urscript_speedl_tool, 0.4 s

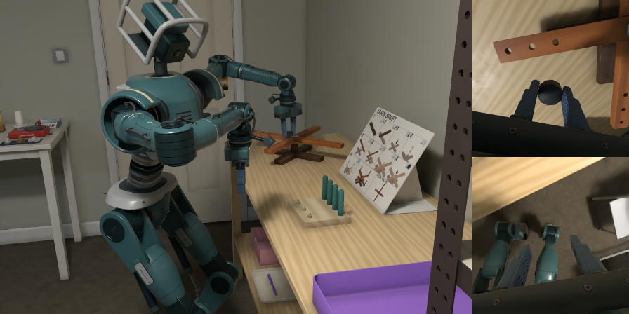R 1 487 1258, 0 100 1, -3 1 -100, 58. L 203 507 1884, 4 100 2, 85 -4 52, 33. Base. Camera 659, -1 31 95, 100 3 0

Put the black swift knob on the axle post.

speedl(in_tool([0.000, 0.000, 0.000, 0.00, 0.00, 0.00]), a=5) # right
rq_move(121) # right
speedl(in_tool([0.198, 0.173, -0.015, 0.06, 0.03, -1.13]), a=5) # left
rq_move(255) # left
set_base([0.000, 0.000, 0.000])
